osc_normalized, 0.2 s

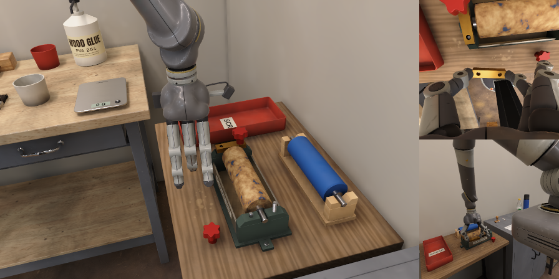R 497 108 111, 0 -2 -100, -22 -98 2, 68, tips 0 -47 176, 30 106 172, 0 45 178, -30 95 177. Base. Camera 389 -478 564, 21 79 -58, 95 -30 -7

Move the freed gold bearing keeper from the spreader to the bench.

[-0.025, 0.052, -0.240, -0.004, -0.001, -0.130, 0.30, 0.000, 0.000, 0.000, 0.000, 0.000, 0.000, 0.000, 0.000, 0.000, 0.000, 0.000, 0.000, 0.000, 0.000, 0.000]
